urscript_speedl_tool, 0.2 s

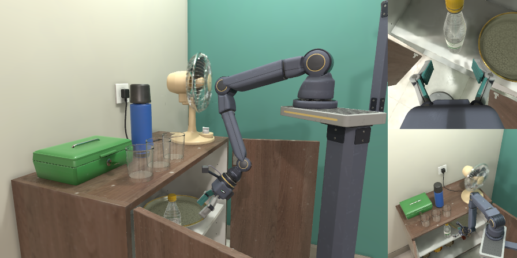R 25 467 908, -68 73 -5, -6 1 100, 84. Camera 1080, 0 18 98, 100 0 0

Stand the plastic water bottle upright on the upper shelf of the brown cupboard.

speedl(in_tool([-0.005, -0.006, -0.014, 0.00, 0.00, 0.00]), a=5)
rq_move(31)
